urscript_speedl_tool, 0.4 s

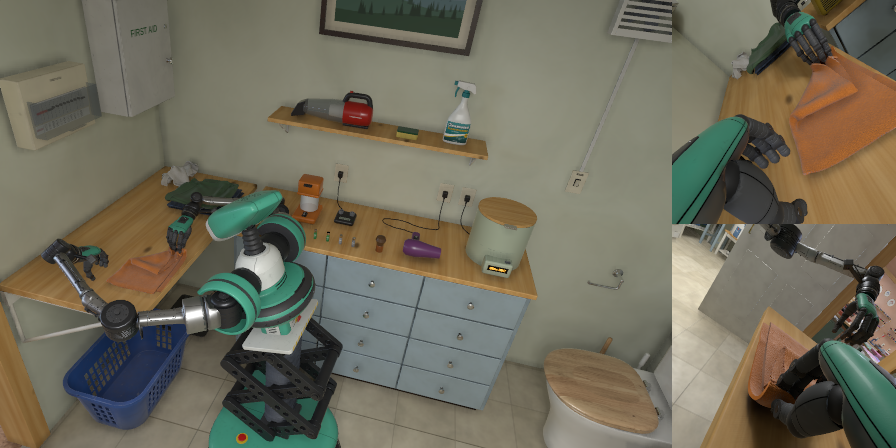R -530 1113 1517, -10 93 -36, -24 -37 -90, 1, tips 15 40 123, 20 57 126, 3 56 125, -12 50 122, -28 52 110. L -741 1056 1270, 3 98 18, -19 18 -97, 50, tips 15 -14 124, 21 -79 125, 4 -80 125, -13 -80 122, -28 -82 109. Base. Camera 2011, 5 52 85, 99 -10 0

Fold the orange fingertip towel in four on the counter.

speedl(in_tool([-0.001, -0.001, -0.003, 0.05, 0.00, 0.00]), a=5) # right
rq_move(232) # right
set_thumb([-0.006, -0.059, 0.019]) # right
set_index([0.002, 0.041, 0.010]) # right
set_middle([-0.001, 0.023, 0.004]) # right
set_ring([0.000, 0.024, 0.000]) # right
set_little([0.000, 0.026, 0.000]) # right
speedl(in_tool([0.000, 0.000, 0.000, 0.00, 0.00, 0.00]), a=5) # left
rq_move(121) # left
set_thumb([0.000, 0.000, 0.000]) # left
set_index([0.000, 0.000, 0.000]) # left
set_middle([0.000, 0.000, 0.000]) # left
set_ring([0.000, 0.000, 0.000]) # left
set_little([0.000, 0.000, 0.000]) # left
set_base([0.000, 0.000, 0.000])
